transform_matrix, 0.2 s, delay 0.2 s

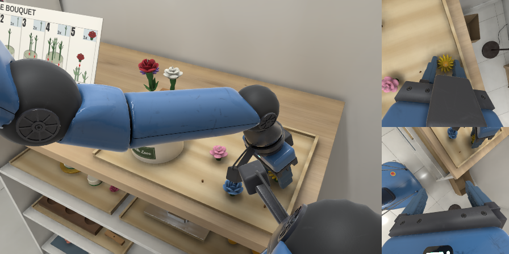R 331 -196 985, 44 19 -88, 84 -42 34, 94. L 586 -127 873, 36 -19 -91, -48 -88 0, 40. Base. Camera 90 -211 1375, 67 40 -62, 51 -86 -1
right matrix: 0.302 0.843 0.445 0.331 0.889 -0.418 0.189 -0.196 0.345 0.338 -0.875 0.985; gripper: 0.094
left matrix: 0.801 -0.479 0.358 0.586 -0.439 -0.878 -0.194 -0.127 0.407 -0.002 -0.913 0.873; gripper: 0.040
base: 0.000 0.000 0.000

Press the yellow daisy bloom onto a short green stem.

right matrix: 0.302 0.843 0.445 0.331 0.889 -0.418 0.189 -0.196 0.345 0.338 -0.876 0.985
left matrix: 0.801 -0.480 0.357 0.571 -0.439 -0.877 -0.194 -0.094 0.406 -0.001 -0.914 0.924; gripper: 0.030
